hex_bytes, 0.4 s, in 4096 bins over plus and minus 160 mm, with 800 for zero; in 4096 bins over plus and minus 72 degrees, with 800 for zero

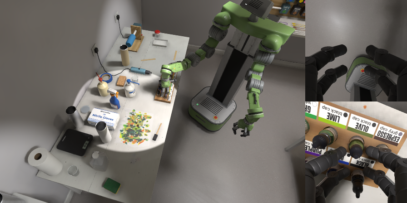R 114 1264 1002, 1 100 1, 10 1 -99, 28, tips 19 -22 147, 18 22 146, -18 18 146, -18 -18 146. L 620 1207 590, -1 100 -1, -92 0 38, 28, tips 19 22 146, 18 -22 146, -18 -22 146, -18 22 147. Base. Camera 1328, 1 82 58, 100 -1 0

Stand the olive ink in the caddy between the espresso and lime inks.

80A7FF76A800800800C8580080080080080080080080D8068007ED805800800800800800800C72800800800800800800800800800800800800800800800
